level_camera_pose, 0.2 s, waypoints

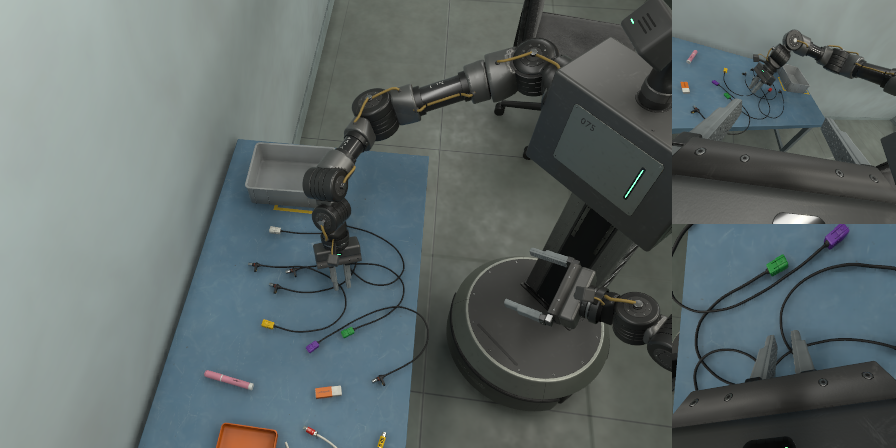R -33 1297 677, 9 90 -42, -98 0 -20, 21. L 337 1021 537, -77 30 56, 52 -22 83, 110. Camera 1342, -3 83 55, 100 4 0
R492824419509590458402500480021 L584755384423530556552478583110

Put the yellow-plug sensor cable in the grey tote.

R492825419508590458402500480021
